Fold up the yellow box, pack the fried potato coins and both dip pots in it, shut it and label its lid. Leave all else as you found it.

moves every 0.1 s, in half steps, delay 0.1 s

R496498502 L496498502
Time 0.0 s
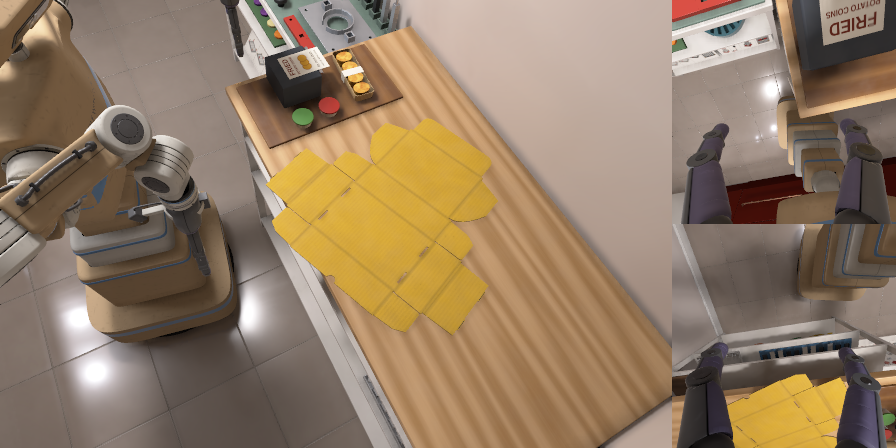C564 R449698338500600500472500596126t500426646i500574647e409623298 L451699478500600500528500404126t500575646i500426647e396626491

hold
R496496497503504501500
R496498493505508502500
R495500489510514502500e490512480
R491500487513518505500e485516474
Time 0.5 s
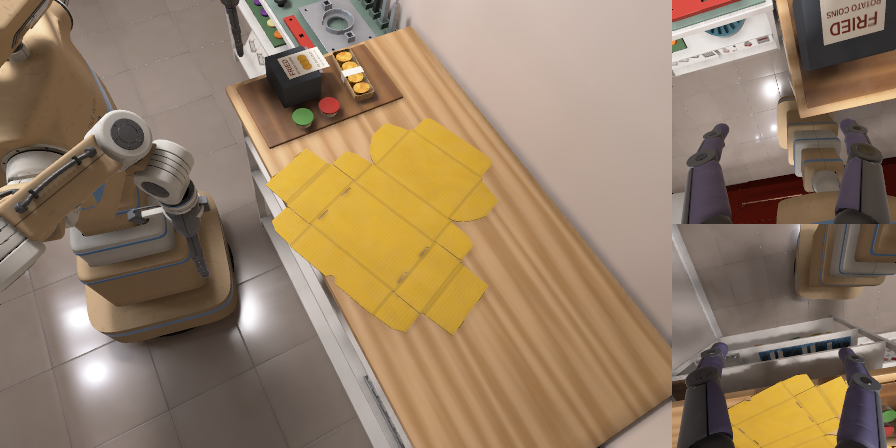C564 R449699337499600503475497597126t500426646i500574647e409624297 L451699478500600500528500404126t500575646i500426647e396626491

R489502483519522506500e482526464
R488506484524526508500e483536457
R486512485529528513500e482544453
R484516490532530515500e483552451
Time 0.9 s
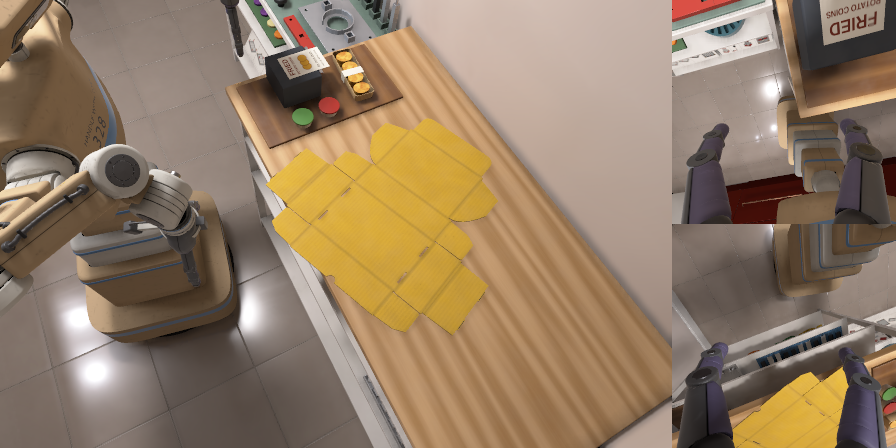C564 R447700334495598518492481598126t500426646i500574647e405629289 L451698478500600500528500404126t500575646i500426647e396626491

R483520497536530520500e486564449
R481522507540528523500e491576451
R481524516541522525500e499584456
R485526528544518525500e506590462
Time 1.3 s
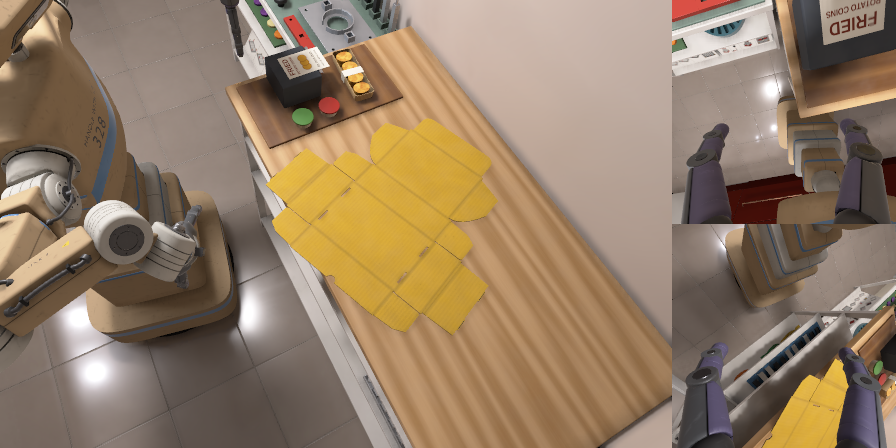C564 R444705335488588545516457589126t500426646i500574647e401643278 L451699478500600500528500404126t500575646i500426647e396626491

R489526537544512525500e518598469
R494524547542502522500e532600480
R502522555538494515500e542594491
R508522561536488509500e553588503
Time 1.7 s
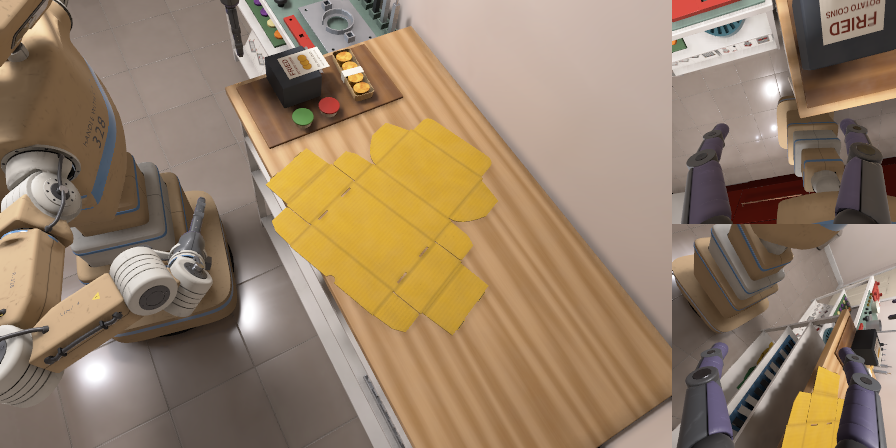C564 R443709343478567570530436571126t500426646i500574647e404662271 L451699478500600500528500404126t500575646i500426647e396626491

R512518565530482503500e563578516
R512516570523476498500e576562528
R513512576519472493500e584544539
R510510575511470490500e585526550
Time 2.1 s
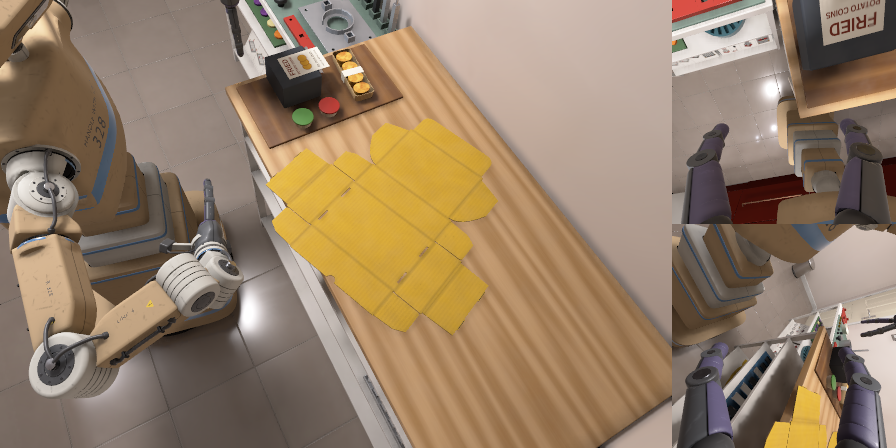C564 R445713357466551579522423560126t500426646i500574647e416678274 L451699478500600500528500404126t500575646i500426647e396626491

R507510573503468488500e586508558
R506508566495468485500e582482562
R505508560489468483500e577462567
R508508547483470479500e566448570
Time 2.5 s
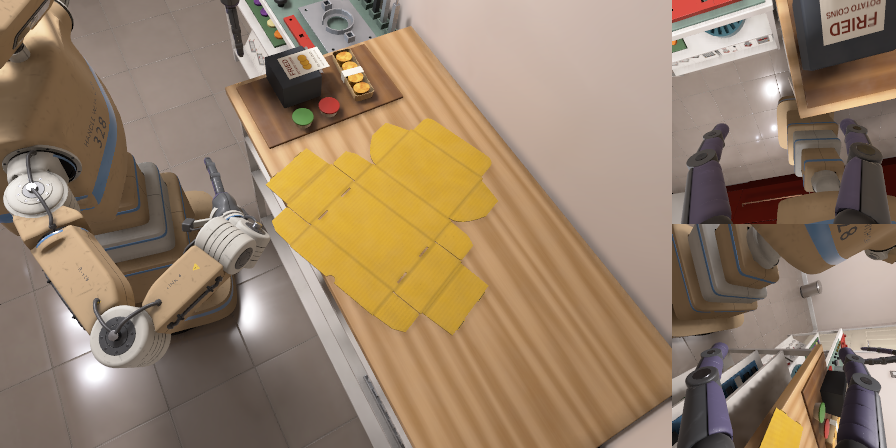C564 R447716371452554569501421562126t500426646i500574647e434680285 L451699478500600500528500404126t500575646i500426647e396626491

R511506532480474477500e550436567
R519506520474476475500e543426570
R528502507471478472500e532416566
R535496494470482470500e519416562
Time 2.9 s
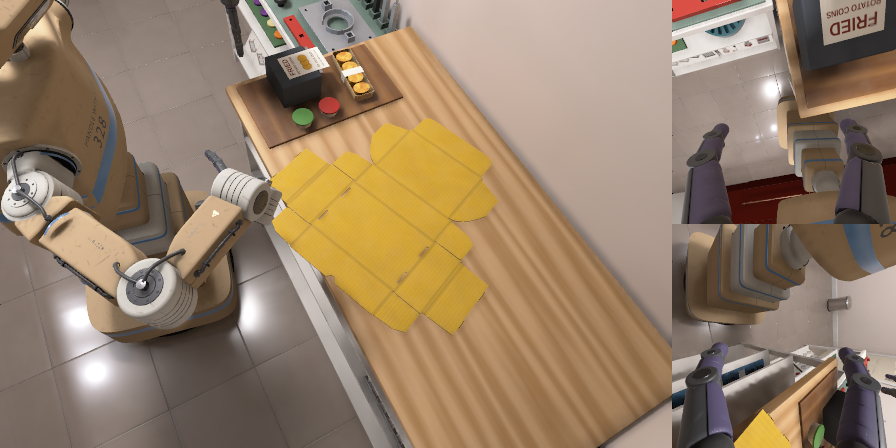C564 R451718377451571550476434571126t500426646i500574647e445667299 L451699478500600500528500404126t500575646i500426647e396626491

R538490482469488468500e504412558
R543484474467492469500e495414554
R543478470470494470500e489422550
R543472466471496472500e484430545
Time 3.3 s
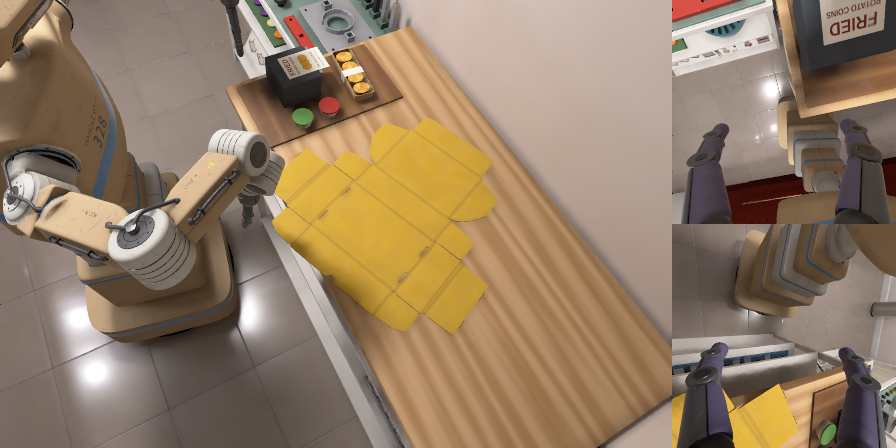C564 R460717372464589529458457580126t500426646i500574647e446650310 L451699478500600500528500404126t500575646i500426647e396626491

R541468462473498473500e479436539
R536466465477502476500e477444536
R531466467481502480500e479454530
R524470472483502484500e484466526
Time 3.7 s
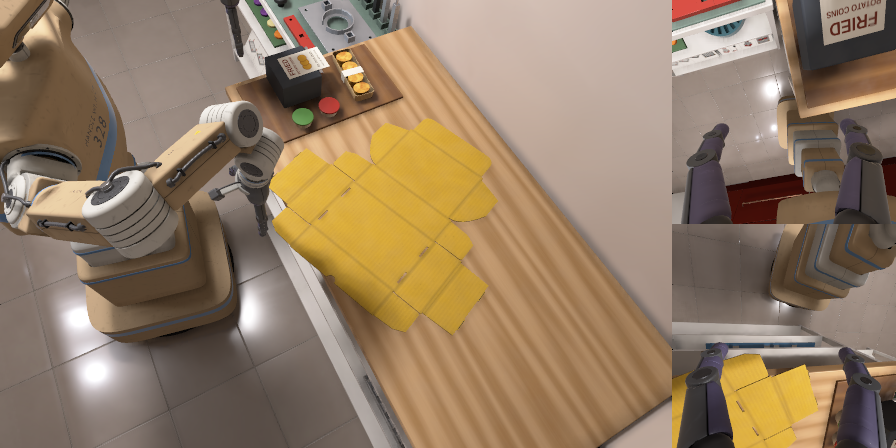C564 R469711364481597513452479585126t500426646i500574647e442637317 L451699478500600500528500404126t500575646i500426647e396626491

R518476478488502488500e488474521
R509484487491502491500e492484515
R504490494
hold
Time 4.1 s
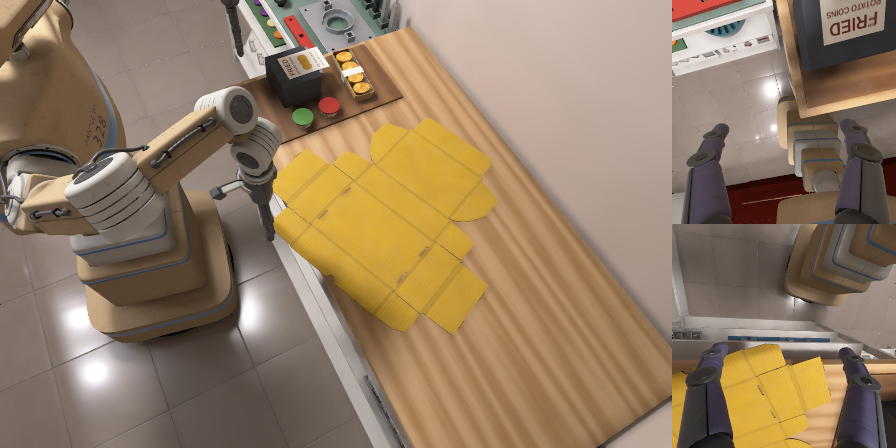C564 R473707360489599506452489587126t500426646i500574647e438631320 L451699478500600500528500404126t500575646i500426647e396626491

hold
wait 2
R495496503
R493494504
hold
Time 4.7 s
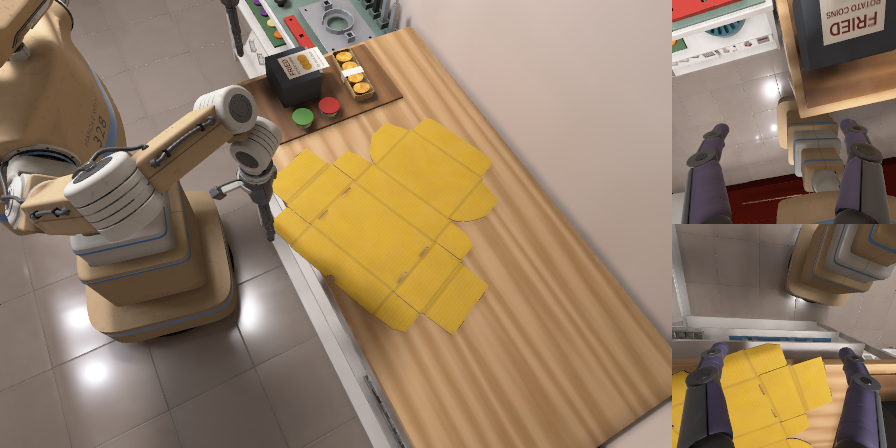C564 R473707360489599506452490587126t500426646i500574647e438631320 L451699478500600500528500404126t500575646i500426647e396626491

hold
hold
B500499500
B502494502
B505486504
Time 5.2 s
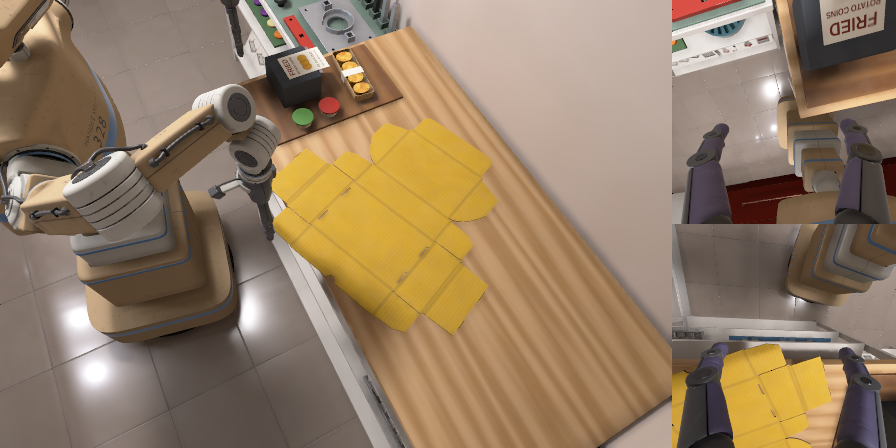C564 R473707360489599506452490587126t500426646i500574647e438630320 L451699478500600500528500404126t500575646i500426647e396626491

B508477506
B511469508
B513461511
B516454513
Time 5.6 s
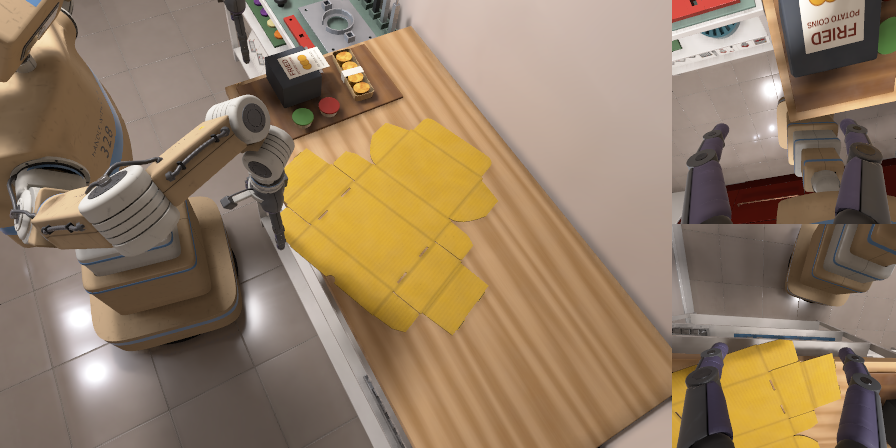C564 R480707354489599505450490586126t500426646i500574647e444630314 L456699471500600500530500405126t500575646i500426647e400626484

B518449514
B521442515
B522438517
B523434518
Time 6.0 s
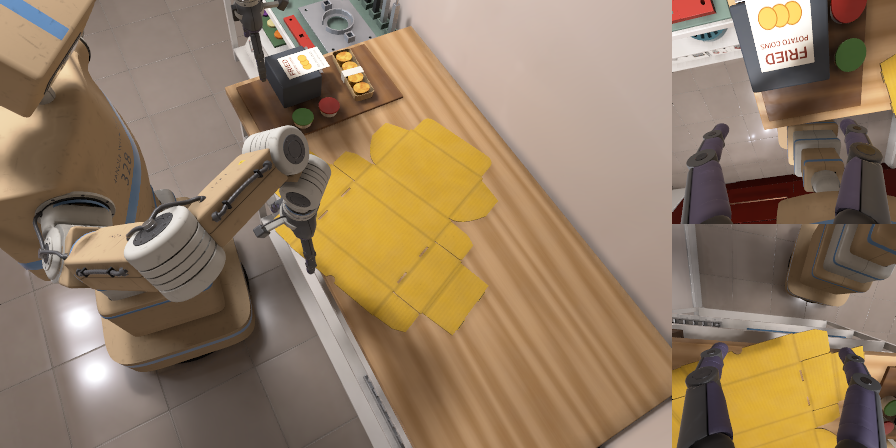C564 R496707340488599505447490584126t500426646i500574647e461630300 L467699457500600500534500406126t500575646i500426647e409626468

B524431518
B524431518
B524431519
B524431519
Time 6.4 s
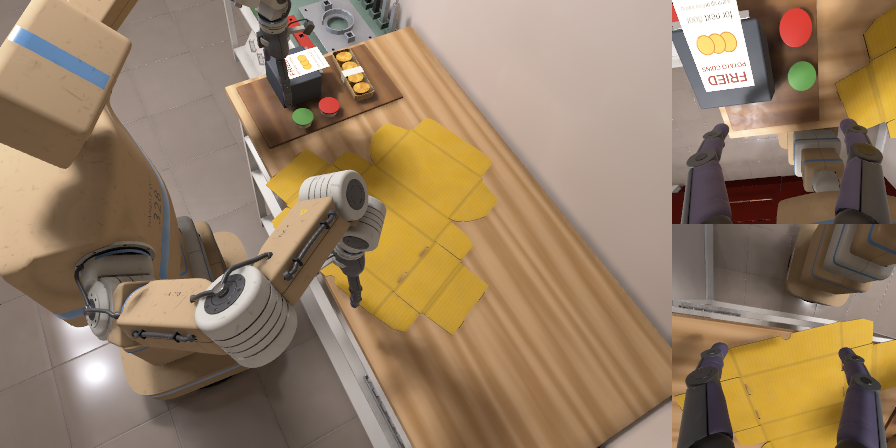C564 R517707323488599504442490581126t500426646i500574647e484630282 L482699438500600500539500408126t500575646i500426647e424626447

B524432519
B523435517
B522438517
B520444515
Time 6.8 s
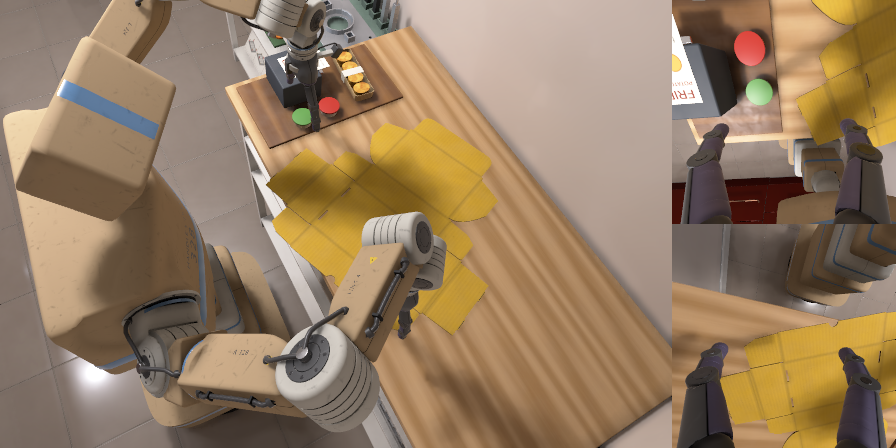C564 R538707308488599504438490578126t500426646i500574647e508630265 L497699421500600500544500410126t500575646i500426647e439626427

B517451513
B515457511
B512464510
B510471508
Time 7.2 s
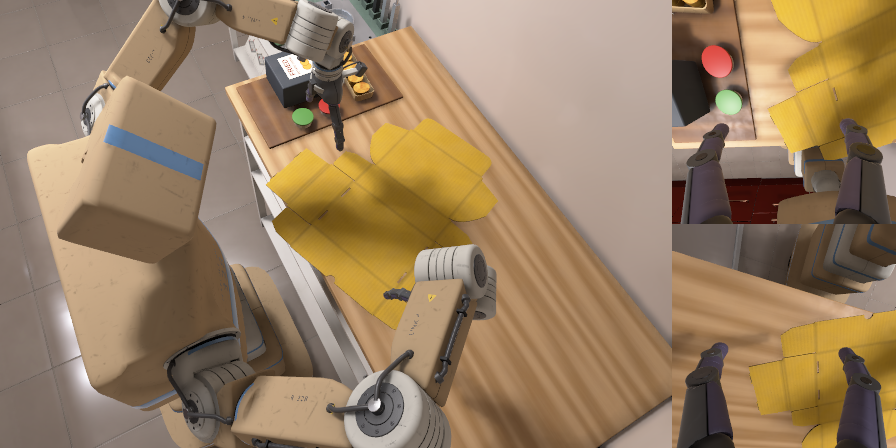C564 R554707298488599503435490576126t500426646i500574647e526630253 L509698409500600500547500412126t500575646i500426647e451626413

B507481506
B504489503
hold
hold
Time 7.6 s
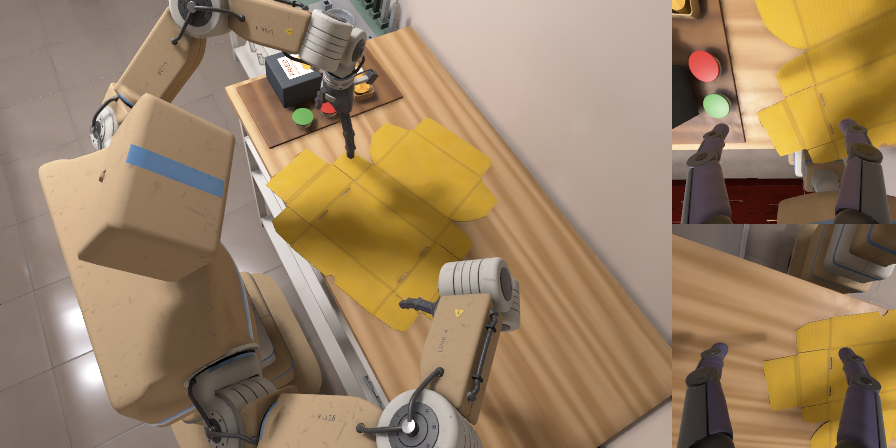C564 R560707294488599503434490575126t500426646i500574647e535630248 L514699405500600500548500413126t500575646i500426647e456626407

hold
hold
hold
hold
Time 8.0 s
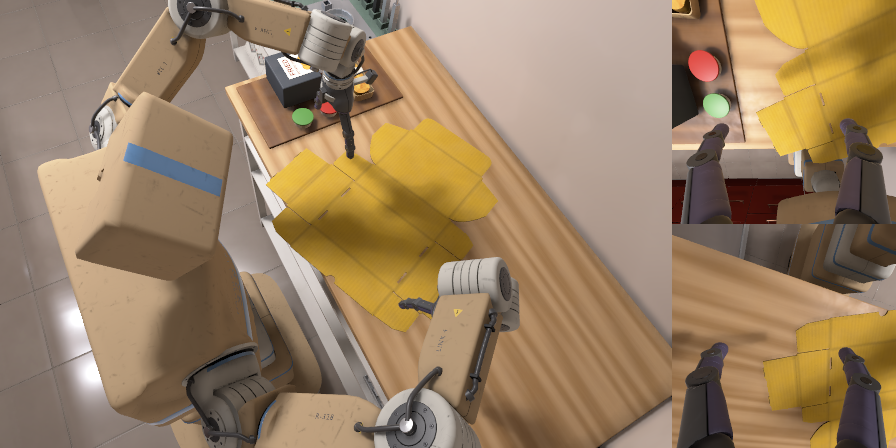C564 R560707294488599503434490575126t500426646i500574647e535630248 L513699405500600500548500413126t500575646i500426647e456626406

hold
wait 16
R496492500 L496494500
R496480500e515504504 L496482500e502486495
R496464500e521494503 L496464500e501468493
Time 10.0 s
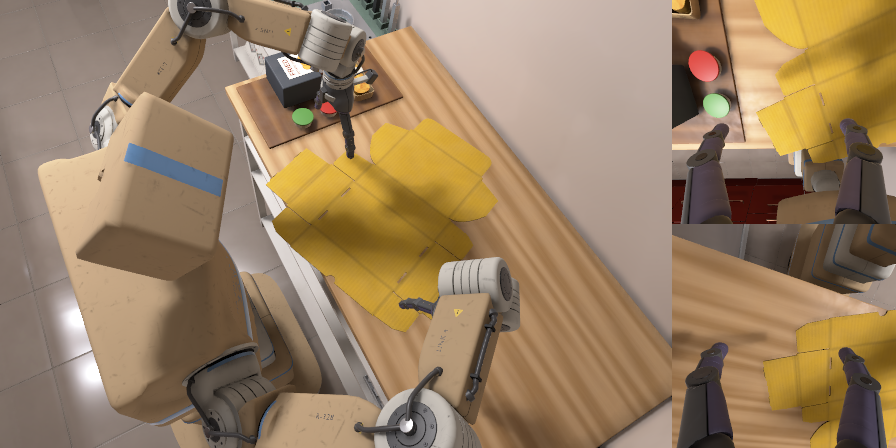C564 R560706294488599503434490575126t500426646i500574647e534630248 L513698405500600500548500412126t500575646i500426647e456626406

R497450499e513474505 L496448500e501454488
R497442499e501456511 L496442500e501452484
R496444502e497452512 L496444502e502454486
R496448502e496452511 L498448501e503454488
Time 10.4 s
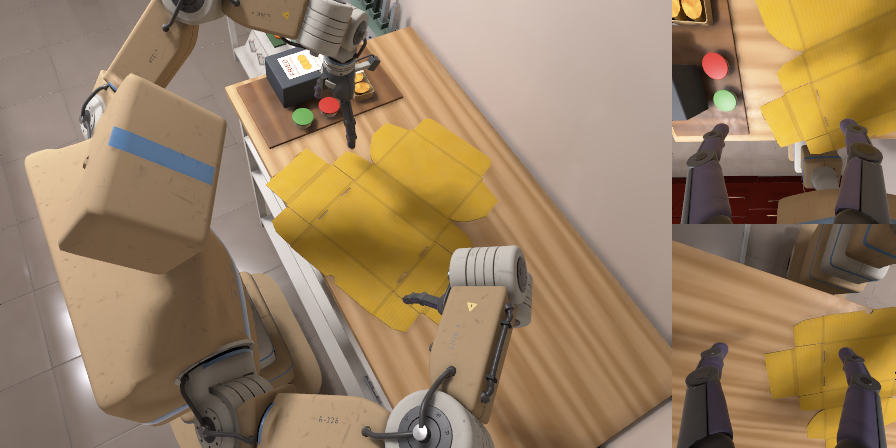C564 R560696294488599503434490575126t500426646i500574647e536626248 L513688405500600500548500413126t500575646i500426647e455617404

R496454502e500456509 L498456501e503456492
R498464501e503462505 L497466499e504460498
R498480501e504476505 L496482500e504474503
hold
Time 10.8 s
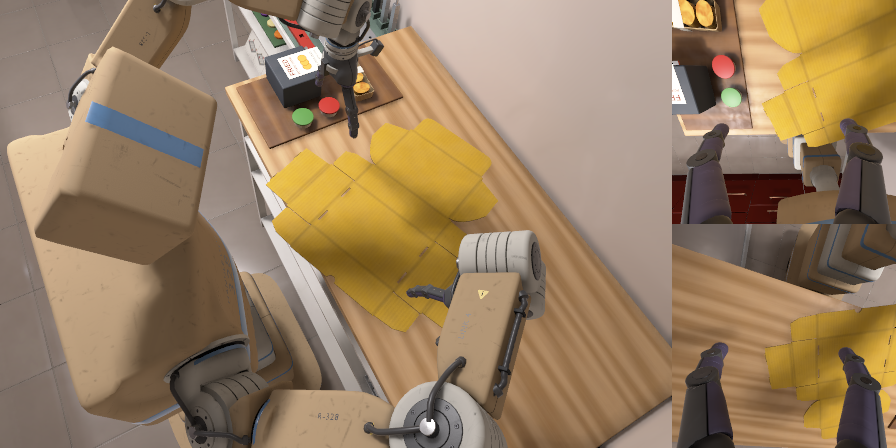C564 R560688294488599503434490575126t500426646i500574647e536616249 L513680405500600500548500413126t500575646i500426647e455607402

hold
R496496500
hold
R496496500t500503500i500497500 L496498500500498500500t500497500i500504500
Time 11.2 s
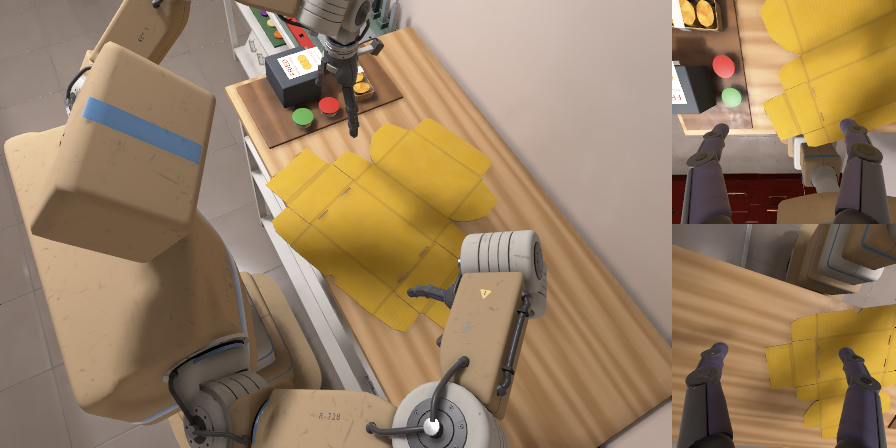C564 R560688294488599503434490575126t500426646i500574647e536615248 L513680405500600500548500413126t500575646i500426647e455606403

R495506507t500512500i500488500 L501508502501478497500t500488500i500512500
R493516517e502502513 L505520506501452497500t500488500i500512500
R491522522501500497500t500510500i500489500e506508513 L509528509500436496500t500490500i500511500
R491524522t500507500i500490500 L510530511500430496500t500493500i500511500
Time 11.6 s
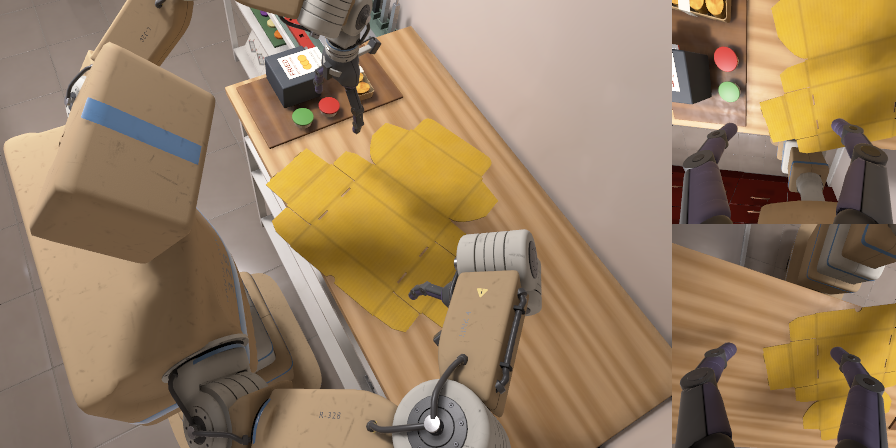C564 R559691296488599503434490575109t500437646i500562647e537615249 L514683406501600500566500425109t500563646i500438647e456608405

R491526522t500506500i500489500 L509530509500430496500t500494500i500511500
R490528520t500505500i500489500 L508530507502432495500t500495500i500511500
R490530520502500499500t500506500i500489500 L506532508502432495500t500494499i500511499e511520513
R491530518t500507500i500489496 L505534506500432496500t500493500i500511495e512520510
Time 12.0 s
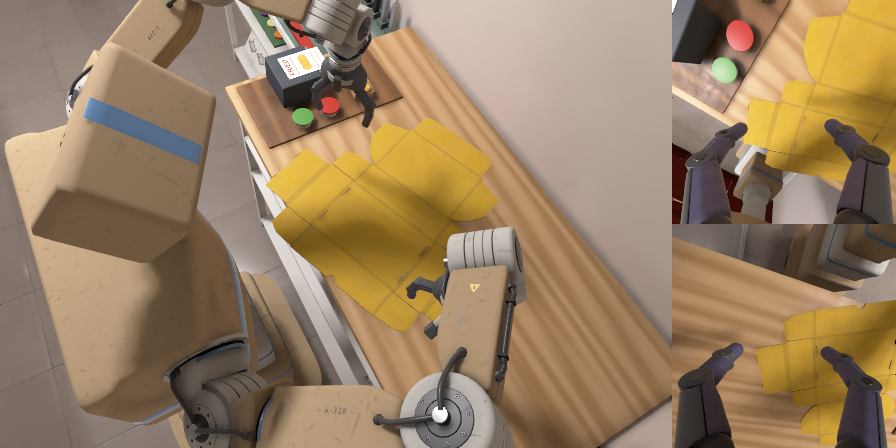C564 R558697301489599503434490575090t500444646i500550647e539618251 L517689408504600502594497466089t500556646i500450647e459613409

R492532515501500497500t500508499i500489491 L507534505499430494500t500492500i500512490
R493532517t500508499i500488485 L507536505499430494500t500492500i500513485
R493532517501500497500t500508497i500489487 L505534506496432493500t500492496i500510488e511524514
R494534514t500508494i500496494 L504534507496432493500t500492493i500503493e509522513
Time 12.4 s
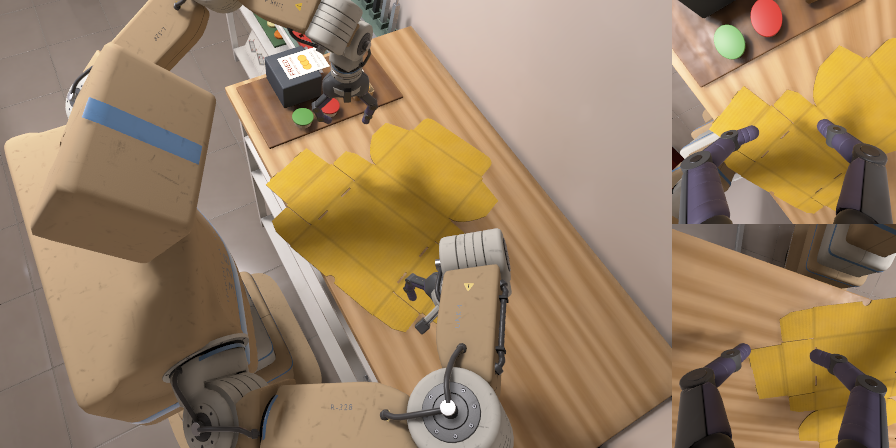C564 R557704304490599504434491575064t500454646i500535636e541622253 L519697409506600504599494515063t500546646i500467635e461618413

R494534510t500508491i500497497 L503534505498432492500t500492490i500502497
R494534510502500499500t500511488 L504536503499430494500t500489487i500501499
R494532510503500496500t500511494i500495498 L504536503496430493500t500489495i500507498
R495532509t500498501i500499499 L502536504496432493500t500502503i500501500e511524508
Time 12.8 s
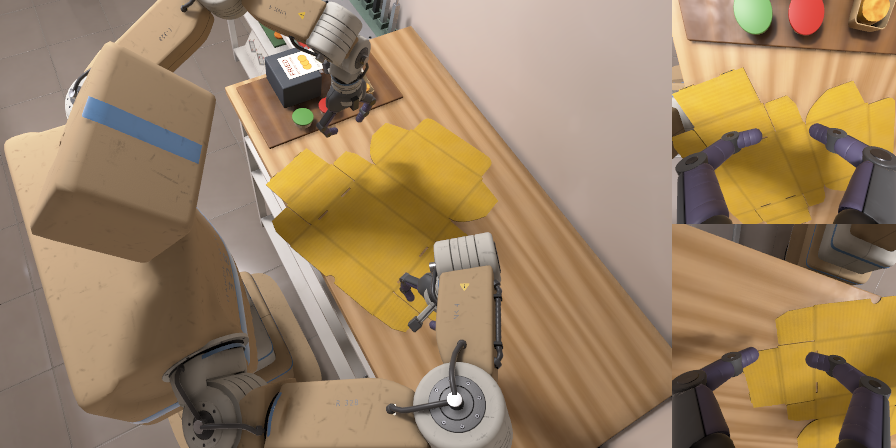C564 R557712307491599504434491574048t500466635i500530631e543626254 L521705410508600506580490559047t500534634i500470630e462623416

R495532507t500498500 L499534503496432493500t500502501e508522507
R495530504t500500495 L501534502496430491500t500500495e508524507
R495528504501500497500t500504494 L501532502496430491500t500496494
R497528504t500506498i500491497 L499530503496432491500t500494498i500510497
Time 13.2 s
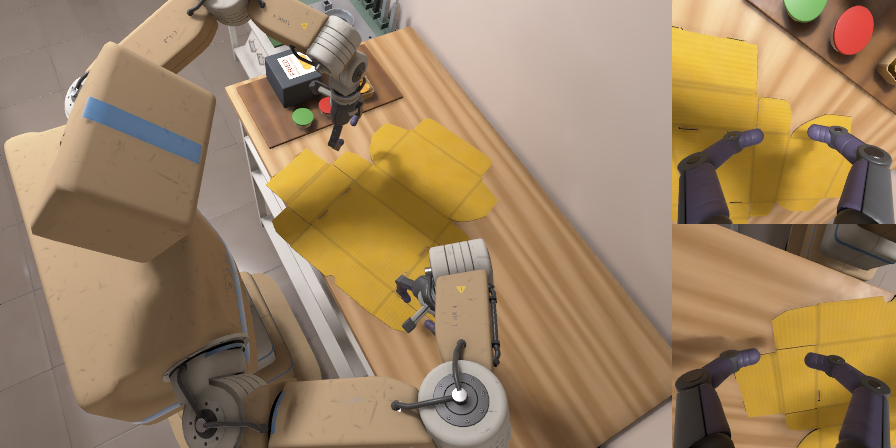C564 R556719308492600505434491574046t500467632i500529630e545630255 L522712411510599507542489590045t500533632i500471630e463628418

R496526502t500498501i500501500 L498530501495432489500t500502501i500499500
R496524502502500499500t500501499i500497499 L498530501493432490500t500499499i500503499
R496522500t500499499i500505502 L498528501493430490500t500501498i500495502e506520504
R496518500501500497500i500503501 L498526501493432490500e507516501
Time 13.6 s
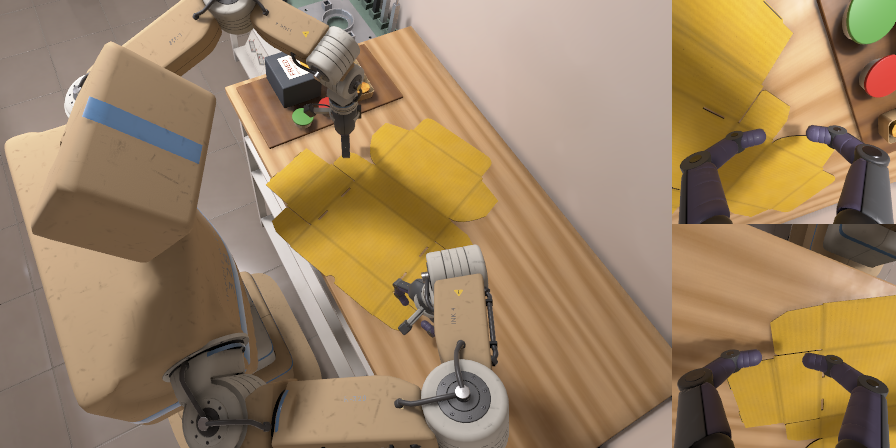C564 R556725309493600506434491574041t500469631i500527629e547634256 L522719411513599509494492599041t500531631i500474629e464634421

R497516499 L497524499493432490500e506522504
R498514501501500497500 L497524499492432488500e504530509
R498510501 L498522501492432488500i500499500e504526507
L498518501492432488500e502514504
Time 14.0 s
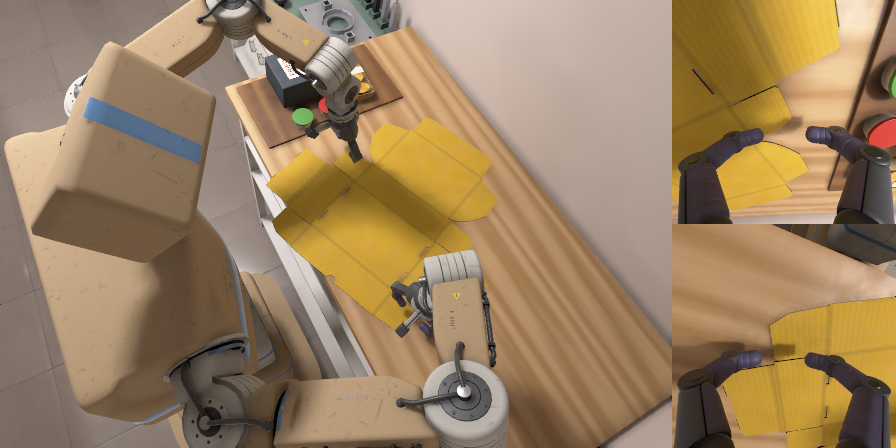C564 R556728309494600506433492574044t500469630i500530630e547636256 L522725412515598511447499585044t500531630i500471631e465638423

L497516499492432488500e505510497
L497514499492432488500
L497508499494454492500
hold
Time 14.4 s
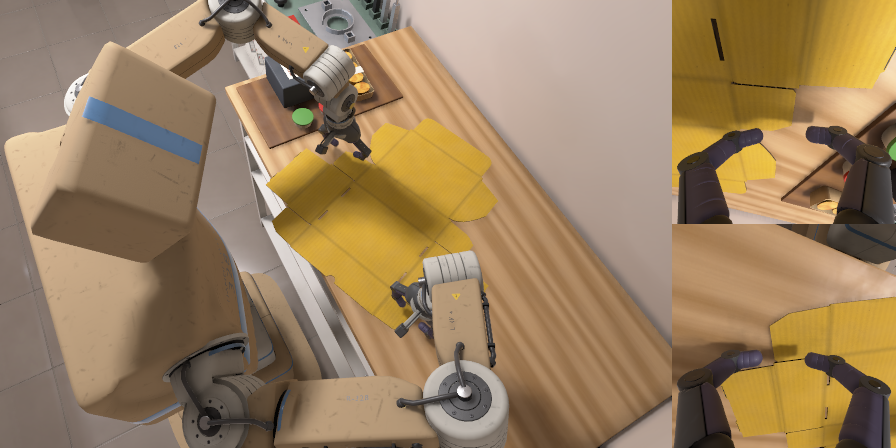C564 R556729309495600506433492574044t500469630i500530630e548636256 L523728412517598513415508552044t500531630i500470631e465641423

hold
L496496500500500500500
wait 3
R497496499
R499496498 L496496500
hold
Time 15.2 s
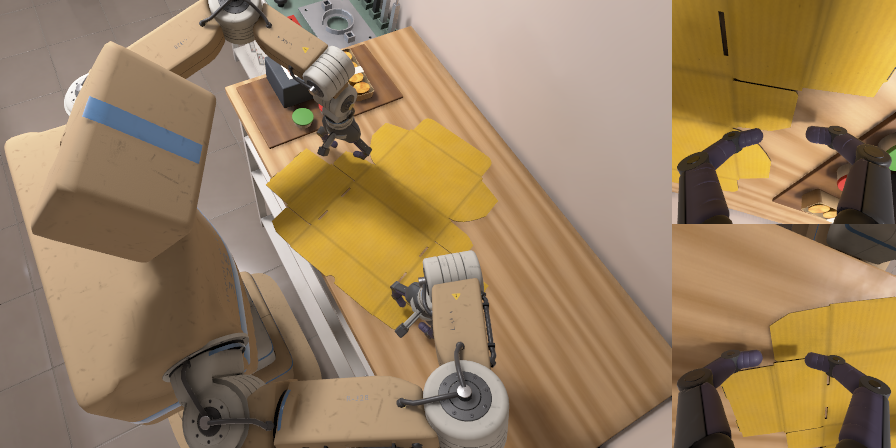C564 R556729309494600506433492574044t500469630i500530630e547636256 L522729412517598513413509548044t500531630i500470631e465642424

hold
L497496499
hold
R497502499 L497500499
R497510499 L497510499
R497518499 L497520499
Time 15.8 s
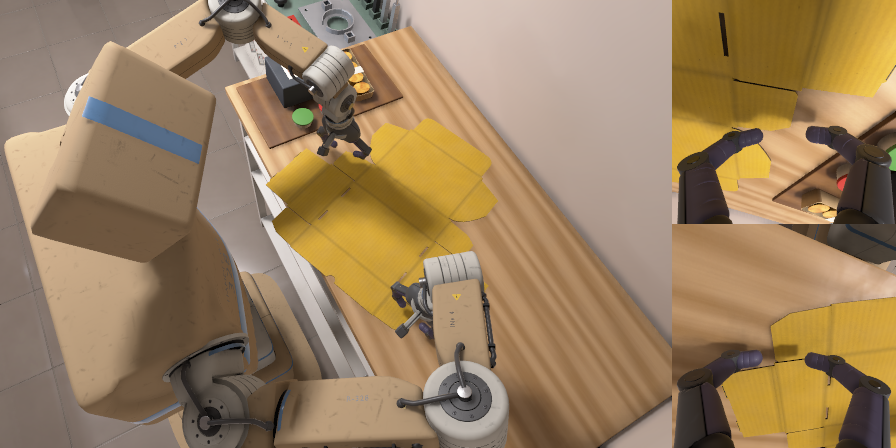C564 R556729309494600506433492574044t500469630i500530630e548636256 L522729411517598513413509548044t500531630i500470631e465642424

R499522498 L497524499
R499524498 L499524498
R497522499 L498522496
R497518499 L496518497
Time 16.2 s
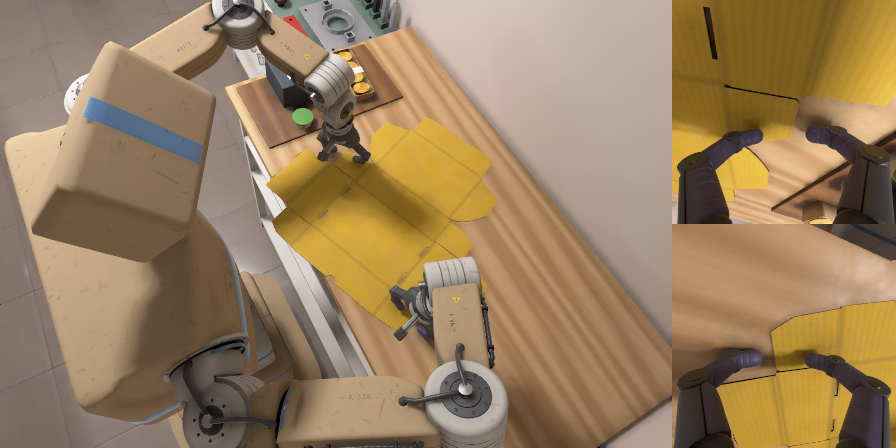C564 R556734309494600506433492574044t500469630i500530630e548639256 L523734411517598513413509548044t500531630i500470631e466645424

L497510499
R497508499501500502500
Rt500500502 Lt500500502
hold
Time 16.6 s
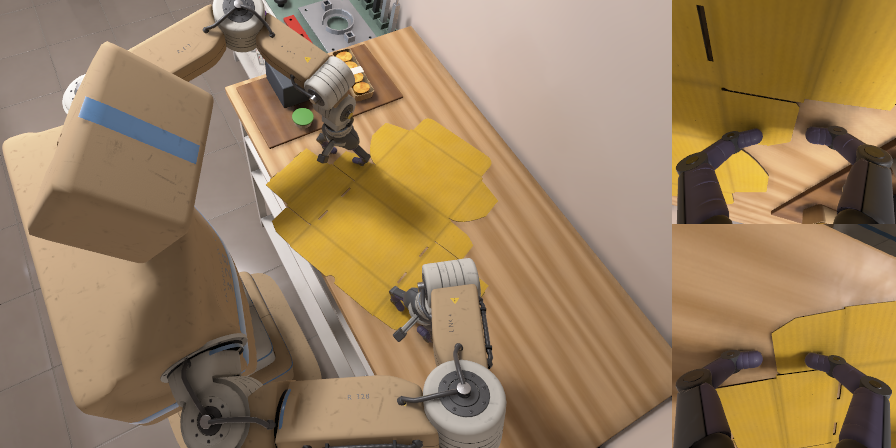C564 R557735308495600506434492574044t500470628i500530630e549640257 L522735411517598513413509548044t500531628i500470630e466646424

R493506504t500500503i500500501 L502506495t500500503
R481500511e499496512 L511500486
R472496516501502502500t500500503 L522496481499502498500t500500503i500500501
R470496506501506502500 L522496487499506498500
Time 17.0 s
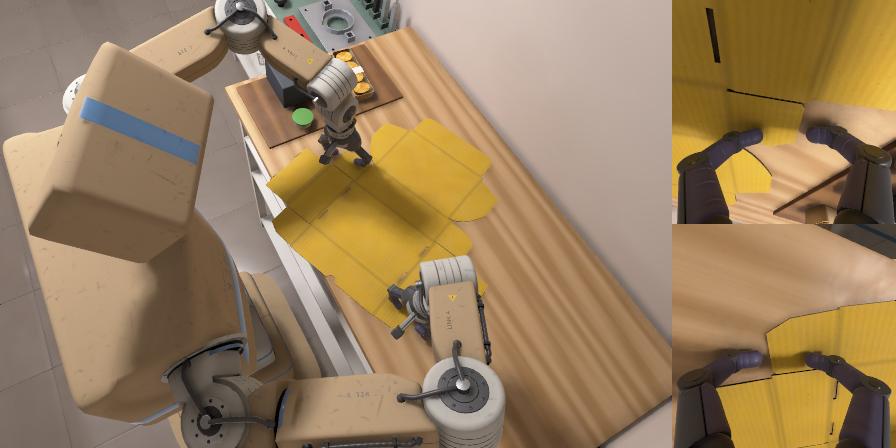C564 R555735310495600506434492574044t500469630i500530631e549640258 L524735410516598513413508549045t500531630i500470630e467646422

R469498495501510502500t500500502 L520496495499510498500
R466498490503514501500 L522498500499514498500
R463500489503518501500 L526498498499518498500t500499501
R461500488501520502500 L530498498499520498500
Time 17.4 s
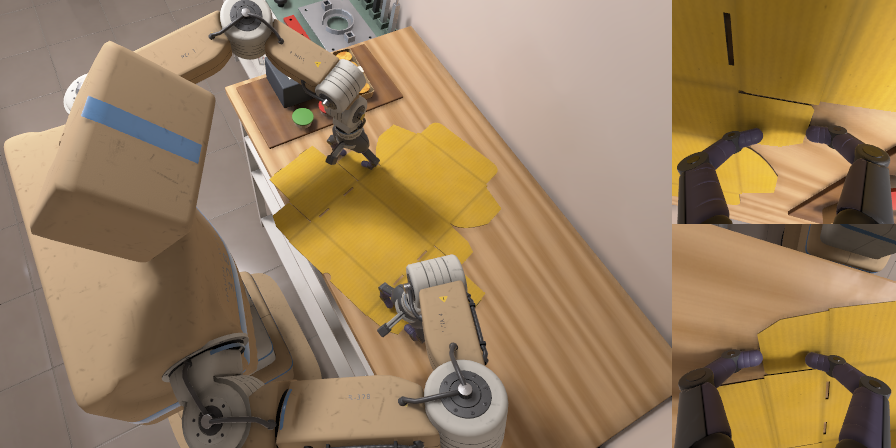C564 R549734309495600507440492579044t500469631i500530631e548639257 L529734409517598511417508555045t500531631i500470631e470646419

R456500488499520503500 L532500498499522498500
R456500488501522502500t500501500 L534500497499522498500t500499500
R457500490501522502500 L533500495500520500500t500499500
R461500492500520500500 L530500494500518500500
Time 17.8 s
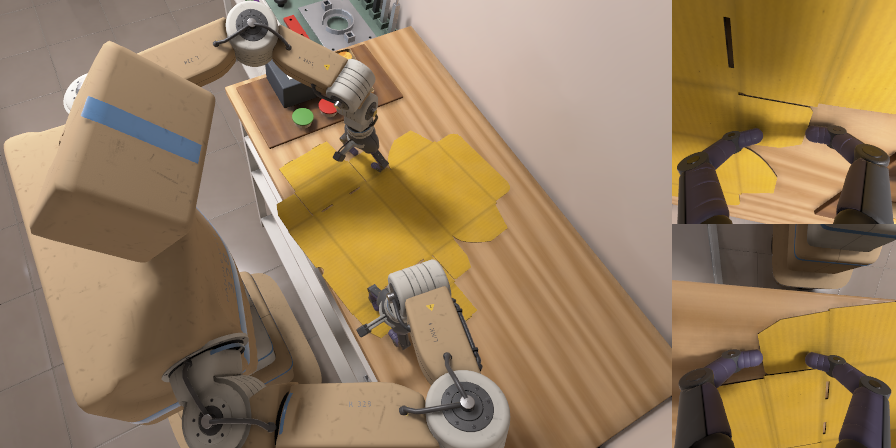C564 R542734307496600508452491587044t500470631i500530631e549640254 L536734409519598508426508567044t500531631i500470631e472647415

R462500494500518500500 L527498491499518498500t500499500
R465500497501514502500 L522498494499516498500
R475500494501512502500t500499500 L514498497501512497500
R492500484 L499500512t500499499
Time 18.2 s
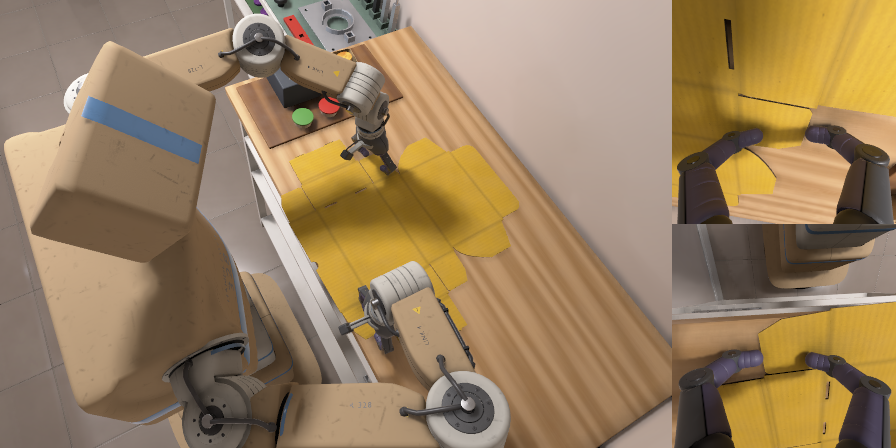C564 R535735306497600508462491592044t500470631i500530631e549640254 L542734408519598506434508575044t500530631i500470631e476648409

R508492494500510504500t500499500 L489500519
R522468536501528515500e497488512 L489500514
R533450582502546523500e496482542 Lt500501500
R540450609503554525500e496490569 Lt500501500
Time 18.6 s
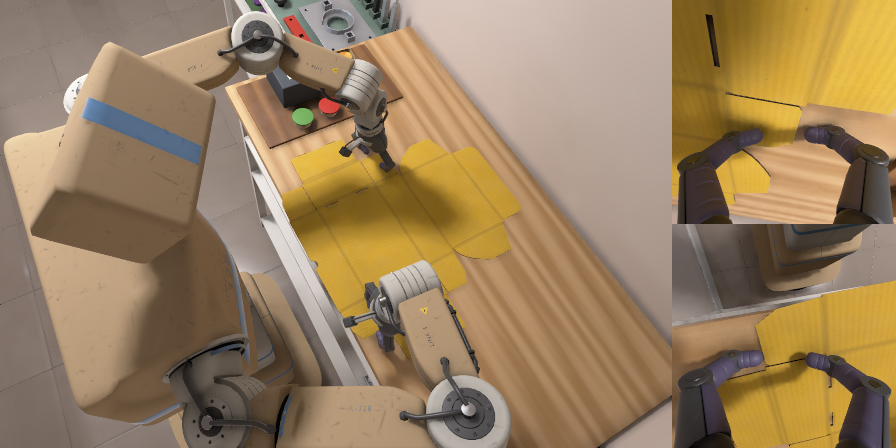C564 R538731309492599509477489597044t500469630i500530631e548639253 L541735410520598506435508576043t500529630i500470631e475648411

R542464618503554525500
R544478621503554525500 Lt500502501
R543488619503554525500
R542498618503556525500
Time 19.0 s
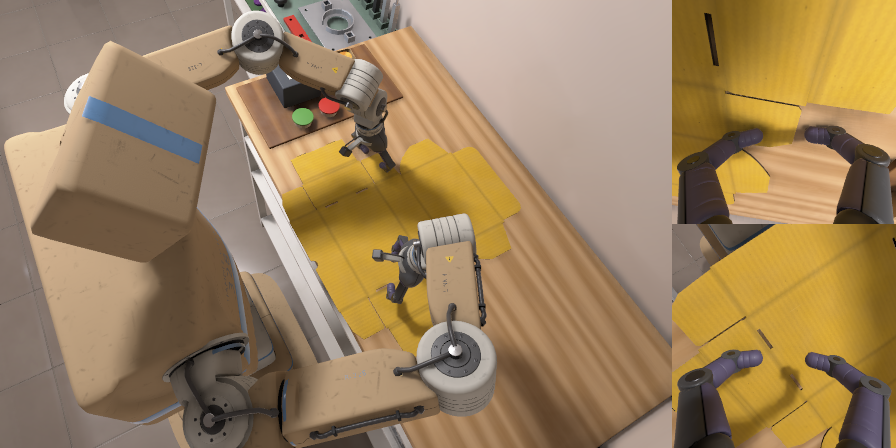C564 R547725334478596516517487598044t500469630i500530631e547640269 L541735410520598506435509576043t500530630i500470631e475648411

R538506610502556523500
R535518599502556523500
R529528582503556525500
R520540555504554522500 Lt500502501
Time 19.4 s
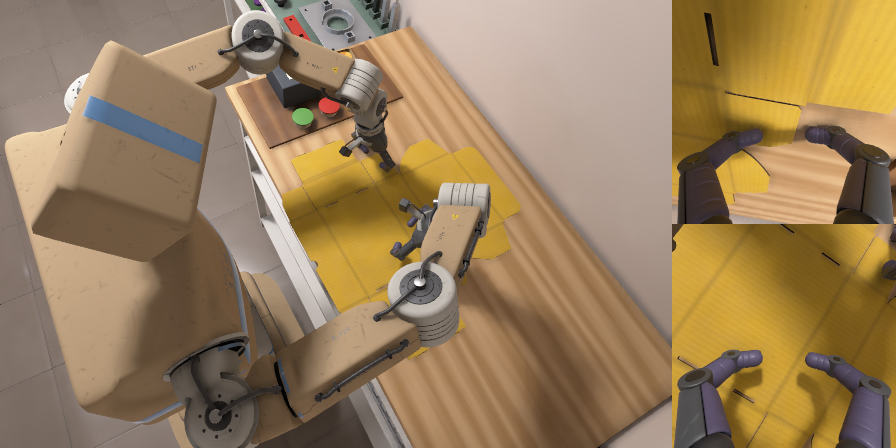C564 R554727356469591528555494583044t500469630i500530631e541648291 L541735410520598506435508576043t500530630i500470631e475648411

R513544531503546519500
R507540510503528510500e495544507
R500528500e500526500
R497516495e501514497
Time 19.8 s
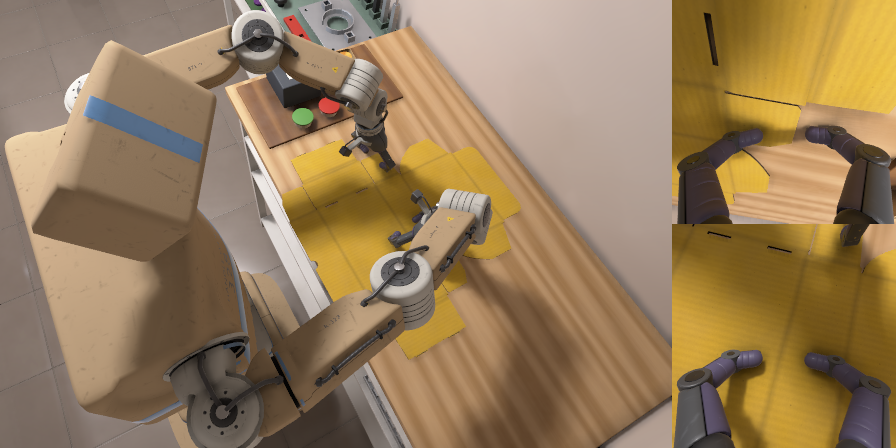C564 R557734363466586538575500566043t500469630i500529630e537659299 L541735410520598507435508576044t500531630i500470631e475648411

hold
Ri500501502
Rt500501502
L504500494
Ri500502503 L514500482500502500500
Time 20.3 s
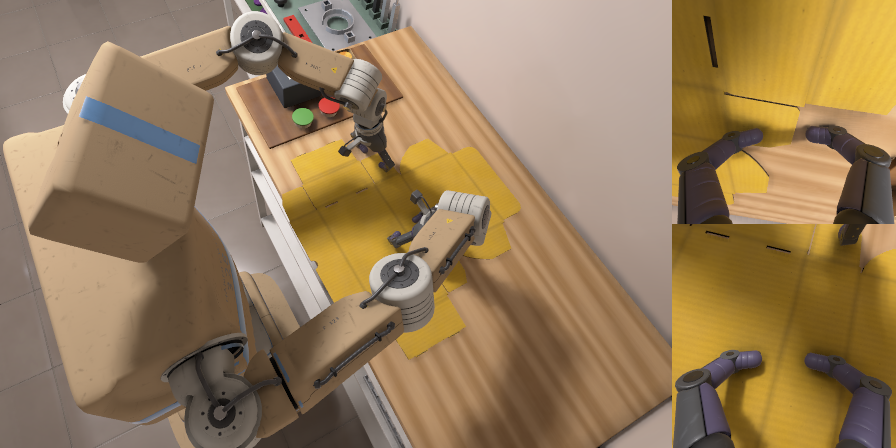C564 R557734363467586538575500566044t500469629i500529629e537660299 L540735410520598506435508576044t500531630i500470631e475649411

Rt500501503 L521500474
L514498480
Ri500502503 L505494488496500495500t500500501
R497516495t500501503i500502503 L501484493488504488500t500497501
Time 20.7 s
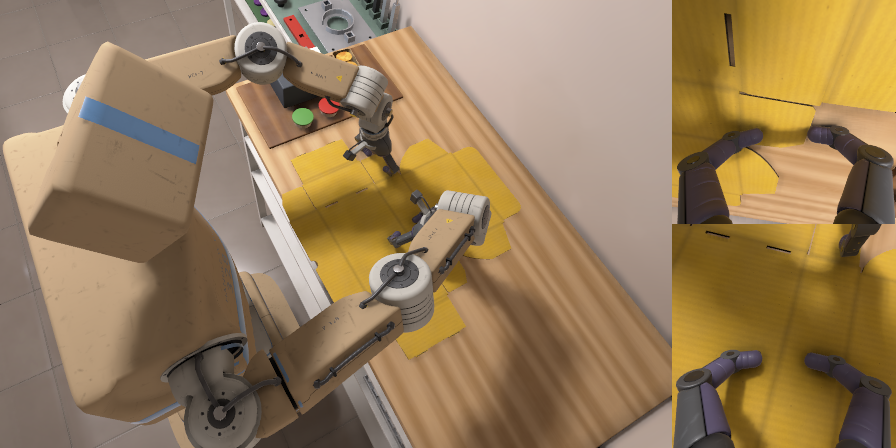C564 R557734363467586538575500566044t500469629i500529630e537660299 L543734407520598507436508576047t500534630i500470631e477650406

L501472493480506483500
L502458490474506479500t500495500e456478573
Ri500503503 L504452485473506477500t500493499
Ri500503504 L507450479472508476500t500492498
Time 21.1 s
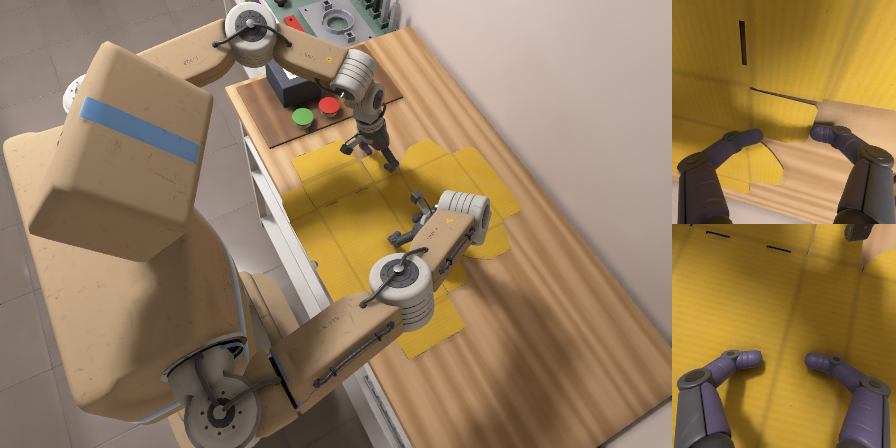C564 R557734363467586538575500566044t500469629i500529630e537660299 L544730406529596495439522576050t500536633i500470631e471647417

L512452470473508477500t500490498
Rt500501504 L515454462473508477500t500489498
Ri500504504 L518464455474508479500t500490498
L526476443474508479500
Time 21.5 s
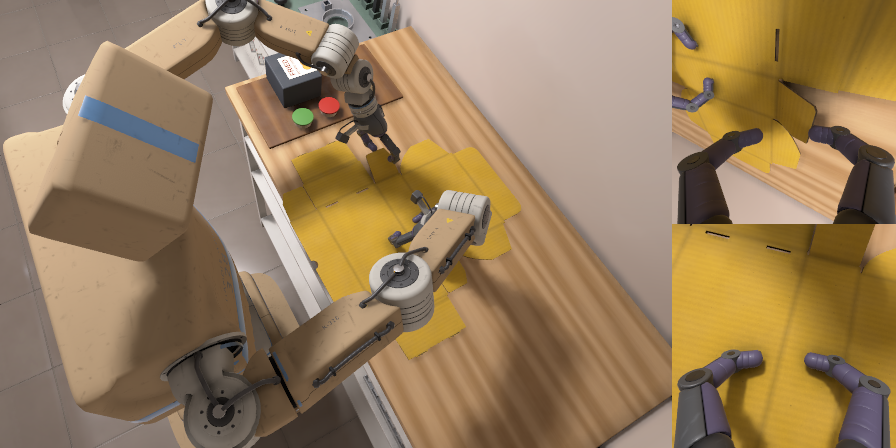C564 R557734363467586538575500566043t500470630i500529630e537660299 L545720403542588478447543573047t500533631i500470631e462645428

L531488440477506480500t500495501
L529492441480504483500t500499501
L529502441483504484500
Rt500500503 L528516444484504486500t500502501
